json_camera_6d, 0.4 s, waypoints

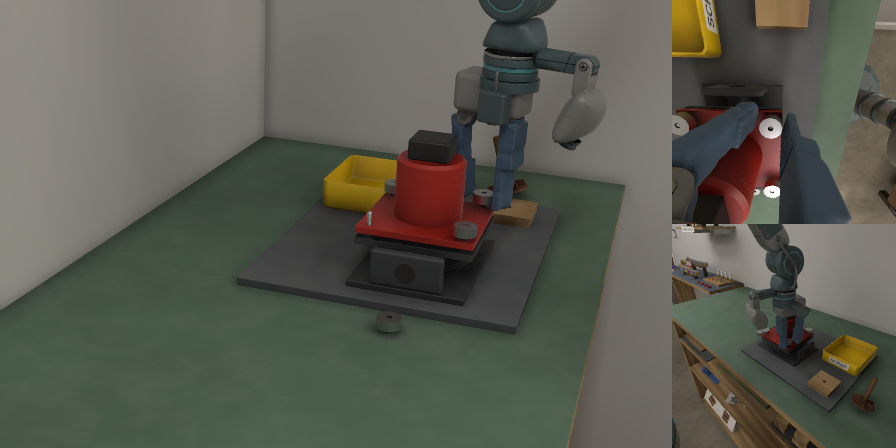R 192 -32 1215, -4 93 36, 83 23 -51, 34. Camera 488, 4 -93 -36
{"arm": {"position": [0.192, -0.032, 1.215], "rotation": [0.557, -0.273, 0.784, 0.829, 0.233, -0.508], "gripper": 0.034}}

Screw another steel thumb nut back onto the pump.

{"arm": {"position": [0.190, -0.035, 1.220], "rotation": [0.321, -0.327, 0.889, 0.946, 0.153, -0.285], "gripper": 0.000}}
